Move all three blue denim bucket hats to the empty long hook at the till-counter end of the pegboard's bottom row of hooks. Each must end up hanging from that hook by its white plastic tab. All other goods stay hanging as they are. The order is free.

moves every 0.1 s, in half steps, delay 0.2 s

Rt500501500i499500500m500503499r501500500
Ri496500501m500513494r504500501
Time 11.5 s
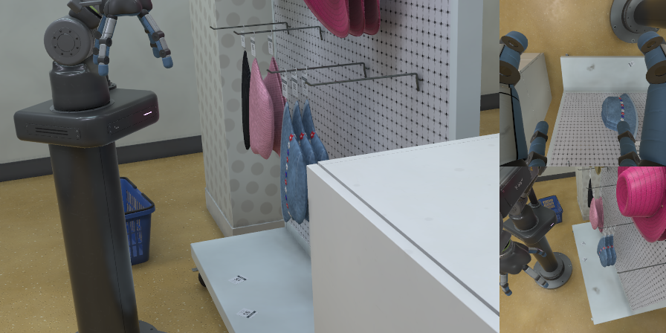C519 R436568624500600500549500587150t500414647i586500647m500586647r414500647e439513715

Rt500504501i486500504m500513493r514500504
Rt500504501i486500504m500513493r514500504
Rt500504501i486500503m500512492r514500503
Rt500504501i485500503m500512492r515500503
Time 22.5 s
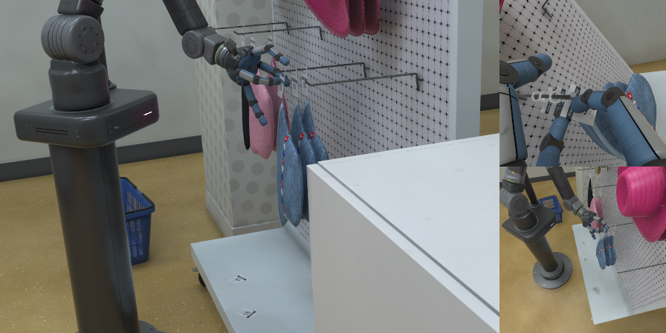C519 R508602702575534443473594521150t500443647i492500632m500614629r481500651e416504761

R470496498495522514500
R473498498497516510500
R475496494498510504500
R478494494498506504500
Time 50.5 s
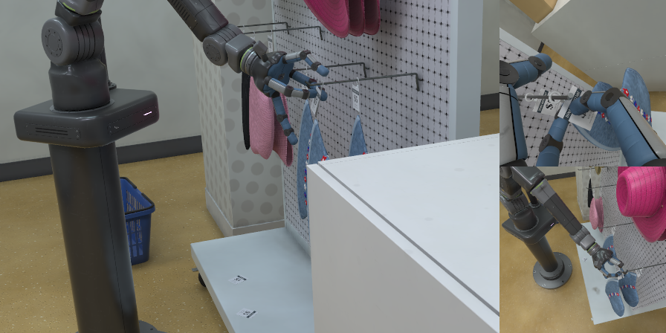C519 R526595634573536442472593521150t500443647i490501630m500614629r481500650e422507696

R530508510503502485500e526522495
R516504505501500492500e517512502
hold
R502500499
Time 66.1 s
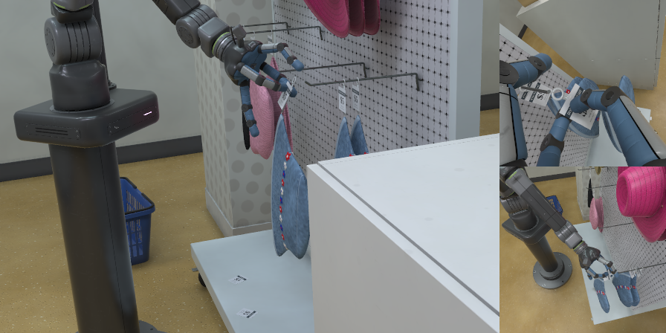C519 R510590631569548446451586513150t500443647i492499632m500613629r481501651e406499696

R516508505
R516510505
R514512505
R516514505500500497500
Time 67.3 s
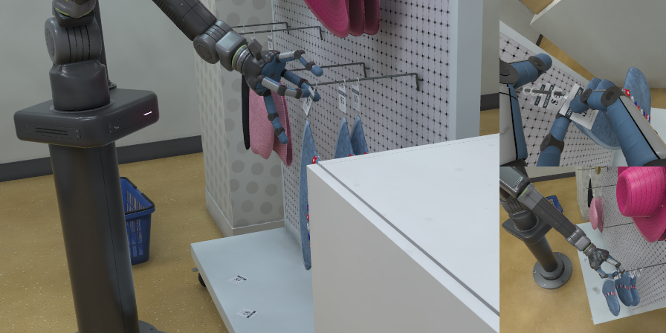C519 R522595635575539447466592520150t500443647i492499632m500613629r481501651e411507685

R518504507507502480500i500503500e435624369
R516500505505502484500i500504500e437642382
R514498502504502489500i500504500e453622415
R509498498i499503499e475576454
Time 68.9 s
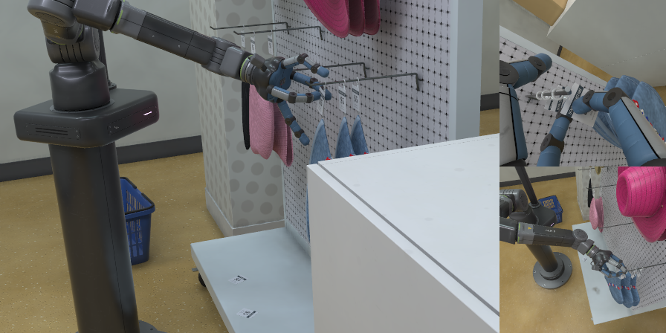C519 R527596636580529447484595528150t500443647i493502633m500613629r480502651e396538654

Ri507499502r494499499
Ri508498503r494499499
R500500500i509498504r494499499
Ri509499504r494499499
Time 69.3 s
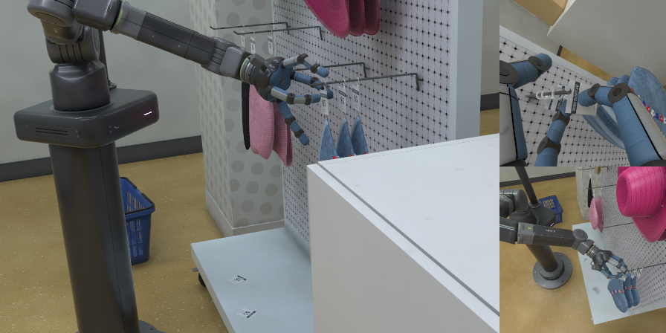C519 R527596636580529447484595528150t500443647i502502638m500613629r473501651e396538654

Ri509499504r494499499
Ri509500503r497500499
Ri509500502r499500498
Ri508500502r501500498
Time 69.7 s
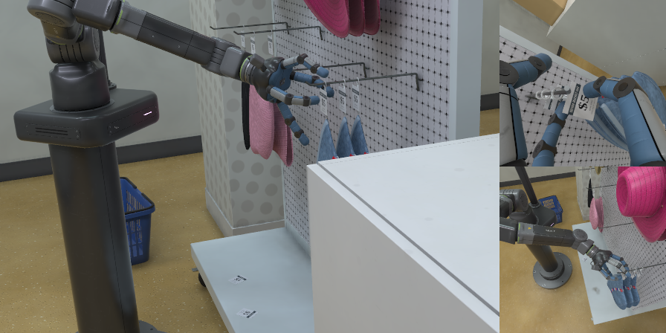C519 R527596636580529447484595528150t500443647i513500642m500613629r466500649e396538654

Ri509500502r502500498
Ri509500502
Ri509500501
R500500503i509500501
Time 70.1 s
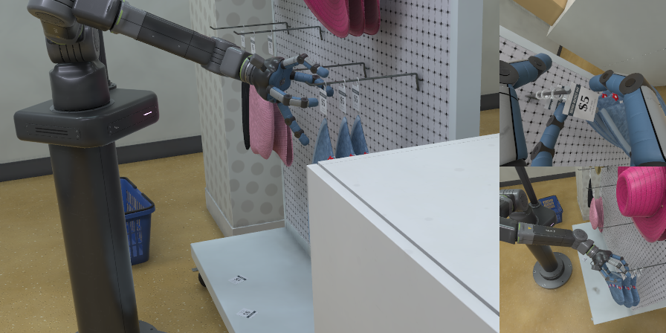C519 R527596636580529447484595528150t500443647i523500645m500613629r466500647e396538654

R497500512i509500501
R494500525i509500501e499502498
R490500536i509500500
R485500539498500501500i509500500
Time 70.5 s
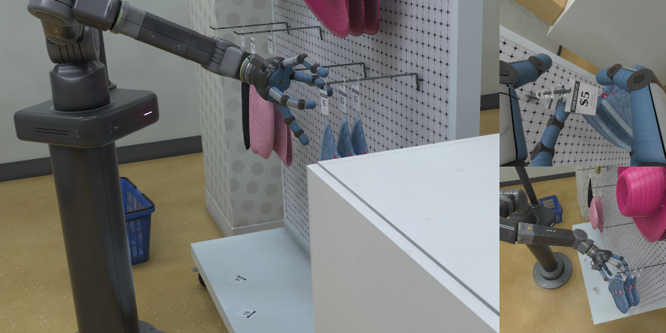C519 R527596637580529447484595528150t500443647i533500647m500613629r467500647e396538654

R474498535i508500500
R461498528496498505500e482460516
R442498519497498510500e469438529
R427496516497496512500
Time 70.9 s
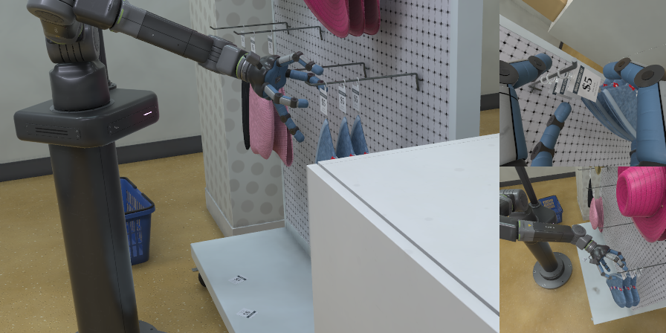C519 R524596644580529447484595528150t500443647i544500647m500613629r467500647e395537654

R419496512495496514500
R416496512495496514500
R421496512495496514500
R430498511497496512500
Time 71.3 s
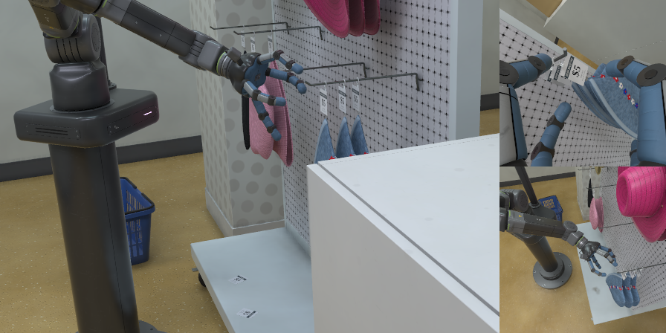C519 R512596647579533448477594525150t500443647i546500647m500613629r467500647e388526659

R446498509499498511500
R459500506499498508500
R478498504e480490510
hold
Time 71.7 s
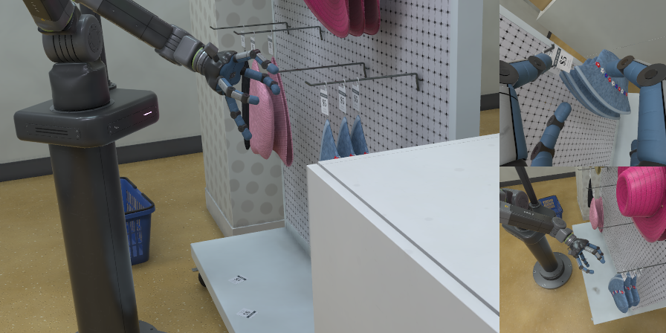C519 R499595649577538449469593522150t500443647i546500647m500613629r467500647e378518666

hold
R500500500
hold
hold
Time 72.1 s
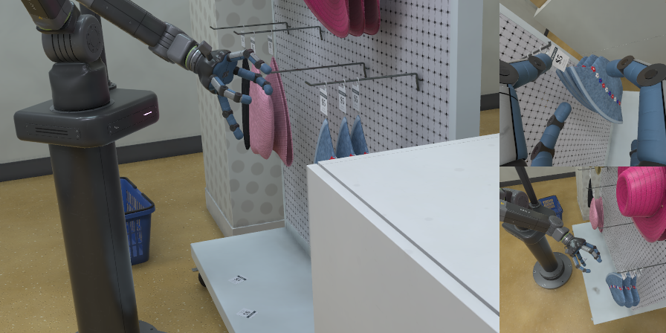C519 R496595649577539449467592522150t500443647i546500647m500613629r467500647e375517667

hold
hold
R500498497
hold
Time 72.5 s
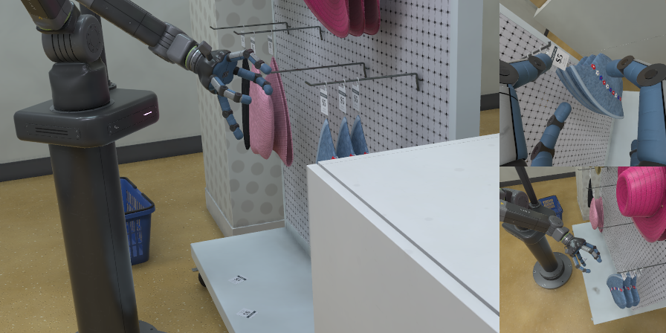C519 R496595649577539449467592522150t500443647i546500647m500613629r467500647e375517667

hold
hold
hold
hold
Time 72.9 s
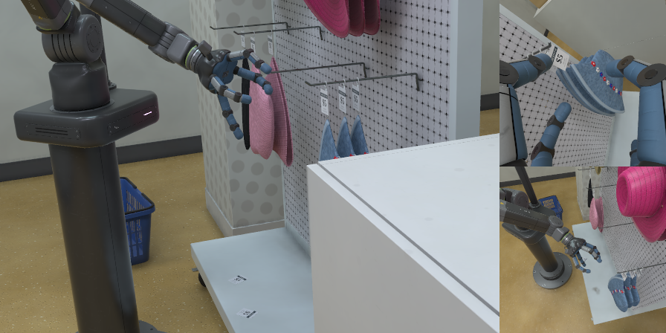C519 R496595649577539449467592522150t500443647i546500647m500613629r467500647e375516667

hold
hold
hold
hold
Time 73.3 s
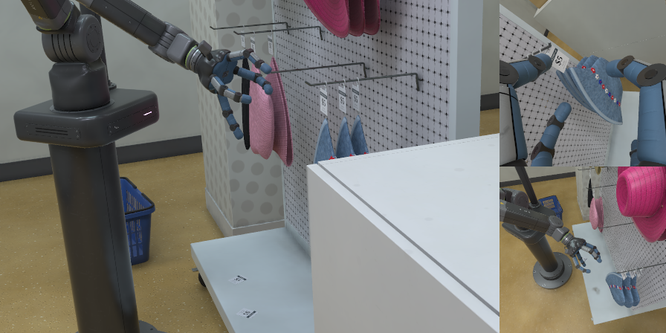C519 R496595649577539449467592522150t500443647i546500647m500613629r467500647e375516667

hold
hold
hold
hold
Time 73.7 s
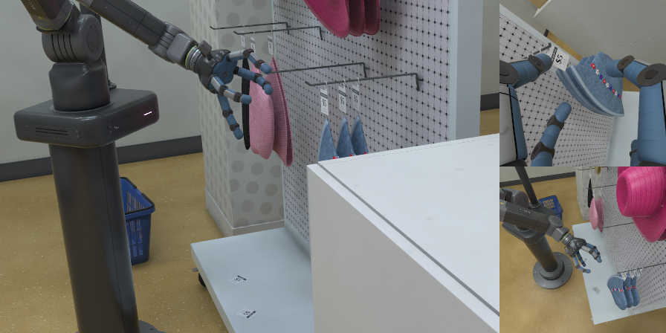C519 R496595649577539449467592522150t500443647i546500647m500613629r467500647e375516667

hold
hold
hold
hold
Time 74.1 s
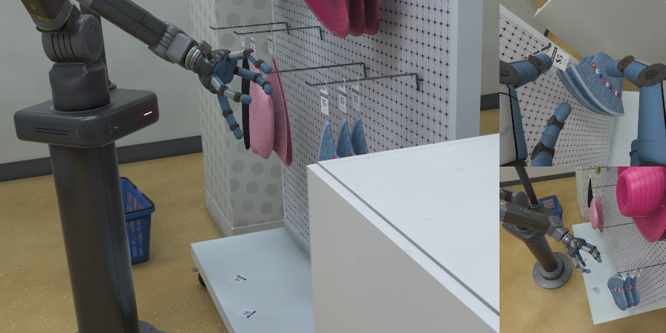C519 R496595649577539449467592522150t500443647i546500647m500613629r467500647e375516667

hold
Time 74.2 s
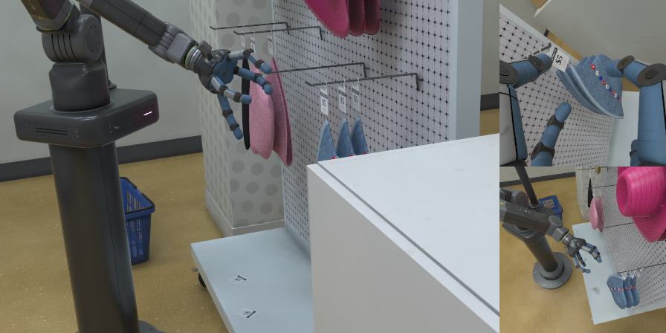C519 R496595649577539449467592522150t500443647i546500647m500613629r467500647e375516667

hold
hold
hold
hold
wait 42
done
